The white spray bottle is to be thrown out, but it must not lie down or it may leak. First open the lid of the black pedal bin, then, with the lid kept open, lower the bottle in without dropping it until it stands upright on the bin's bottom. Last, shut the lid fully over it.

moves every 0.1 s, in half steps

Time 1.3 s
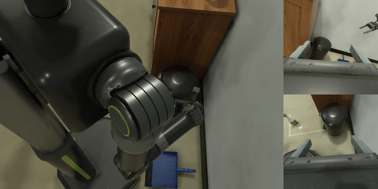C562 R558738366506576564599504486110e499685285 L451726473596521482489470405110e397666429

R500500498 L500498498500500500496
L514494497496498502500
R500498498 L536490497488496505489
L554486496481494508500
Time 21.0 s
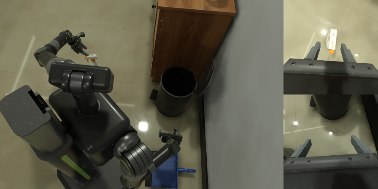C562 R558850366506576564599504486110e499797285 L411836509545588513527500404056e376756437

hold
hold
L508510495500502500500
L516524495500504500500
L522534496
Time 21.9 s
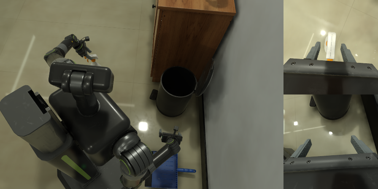C562 R558850366506576564599504486110e499797285 L417847509546588511525499403056e388764439

L518528503502500502490
L514522503
L508518501500500500500
L506508500
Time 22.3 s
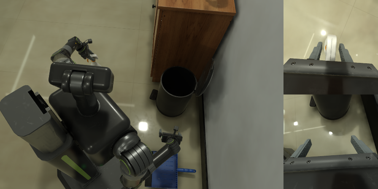C562 R558850366506576564599504486110e499797285 L420853510545588511524500403046e396766441

hold
hold
L498498500500500500460
L500498500500500500460
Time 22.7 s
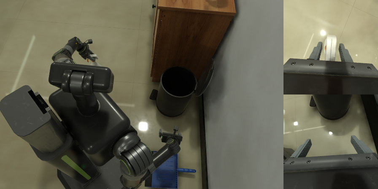C562 R558850366506576564599504486110e499797285 L421854510546588511524500403046e397766442

L500496498500500500460
L500496498
L500496500502500500460
L500498500502500500472
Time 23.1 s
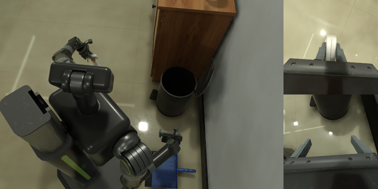C562 R558850366506576564599504486110e499797285 L421853510546588511524500403024e396766442

hold
hold
L500496500
L500484500
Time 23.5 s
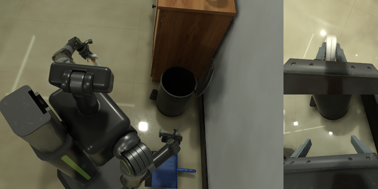C562 R558850366506576564599504486110e499797285 L421853510546588511524500403024e396766442

L500468500
L500450502
R500498498 L500440500
L500446498
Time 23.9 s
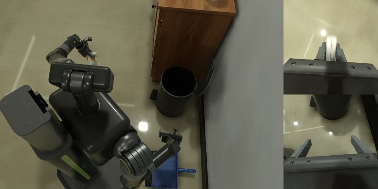C562 R558850366506576564599504486110e499797285 L421846510545588511524500403024e388764439

L500458498
L500476498500500500500
hold
hold
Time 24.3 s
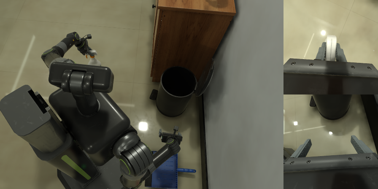C562 R558850366506576564599504486110e499797285 L421841510545589511524500403024e384762438

L522476494500502500500
L547458488500506500500
L569442482502508498500
L578436478502508496500
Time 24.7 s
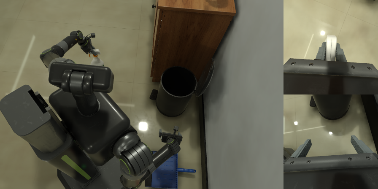C562 R558850366506576564599504486110e499797285 L430835508545589510521500402024e382760438

L584432477502510496500
L584432475500510498500
L586430475500508498500
L586430473502508498500
